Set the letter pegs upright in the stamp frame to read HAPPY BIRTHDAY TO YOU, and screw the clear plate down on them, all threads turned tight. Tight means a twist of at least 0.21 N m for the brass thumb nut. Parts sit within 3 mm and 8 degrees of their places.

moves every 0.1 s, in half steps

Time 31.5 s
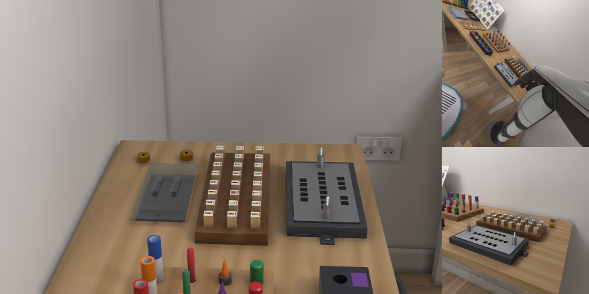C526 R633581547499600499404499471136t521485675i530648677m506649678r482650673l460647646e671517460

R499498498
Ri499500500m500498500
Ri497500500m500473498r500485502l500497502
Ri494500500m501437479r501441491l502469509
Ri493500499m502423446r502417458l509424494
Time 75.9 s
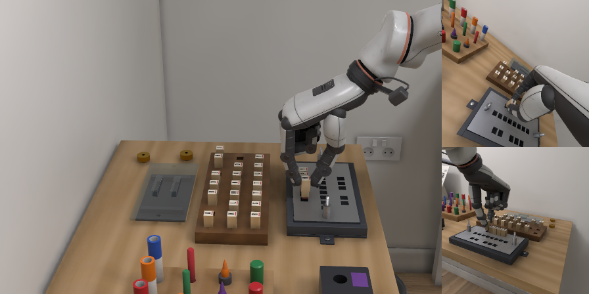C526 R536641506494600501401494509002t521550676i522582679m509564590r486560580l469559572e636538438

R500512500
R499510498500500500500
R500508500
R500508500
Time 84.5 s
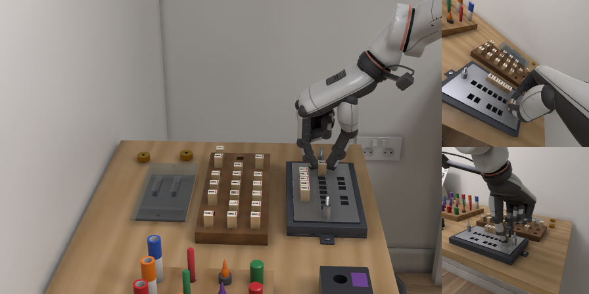C526 R546646530498600500401498510002t521551676i523583678m509564589r486561580l469560572e627538451

hold
hold
Rt501509497i501491497
Rt500503499i500497499
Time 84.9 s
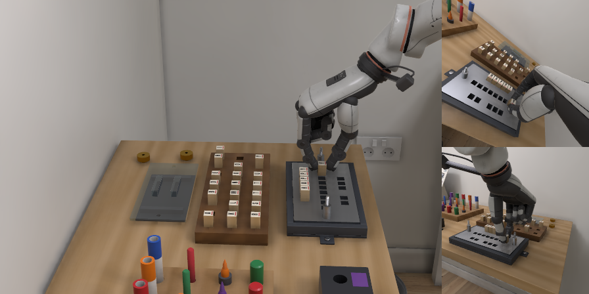C526 R546646530498600500401498510002t521550676i523583678m509564589r486561580l469560572e627538451

Rt500499500i500501500
Rt500499500i500501500
Rt500498500i500502500
Rt500498500
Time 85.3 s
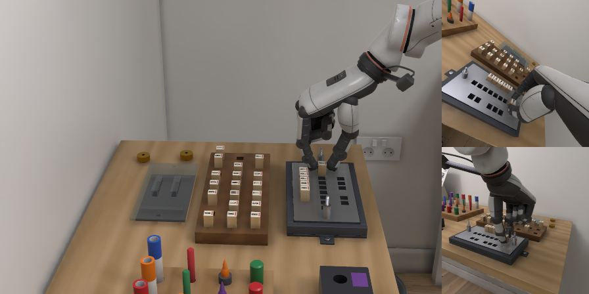C526 R546646530498600500401498510005t521548676i523585678m509564589r486561580l469560572e627538451

hold
Rm500499502r500499502l500499502
Rt500499500i499501500m500501505r500500505
Rt500498500m500498509r500498505l501497507
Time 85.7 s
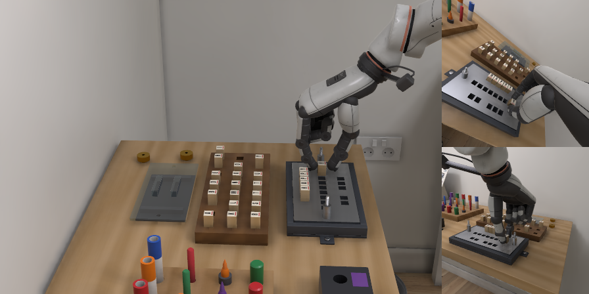C526 R546646530498600500401498510007t521547676i522587678m509564593r486560583l468558574e627538451

Ri499501500m500499505r500497509l501498504
Rt501499500m500497507l501498507
Rm500498506r499501505l501499506
R500498500r500500503l501499506
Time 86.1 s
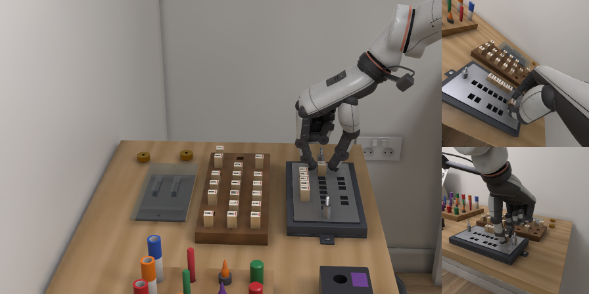C526 R546646530498600500401498510007t521546676i522588678m509560602r486558591l470556583e627538451

R500486500m499500503r500500503l500500503
R499470498m499501502r500499502l500500501
R493458492
R483456484m500501502
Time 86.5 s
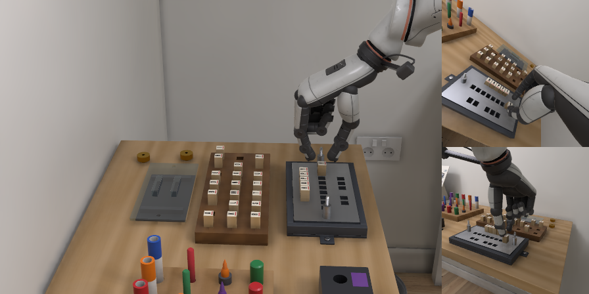C526 R545639529498600500401498510007t521546676i522588678m509561604r486557593l469555585e628538449

R461468467m500501502
R438480451i501500500
R423492439501500502500
R420496434500500504500m499500500
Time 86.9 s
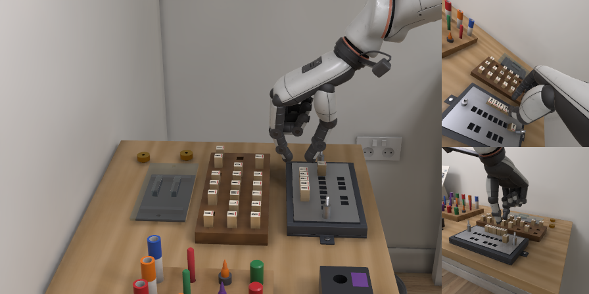C526 R532636518498600500401498510008t521546676i523587678m509562606r486557593l469555585e629538446

R420500434
R420500434500500504500
R419500432
R419498432500500504500
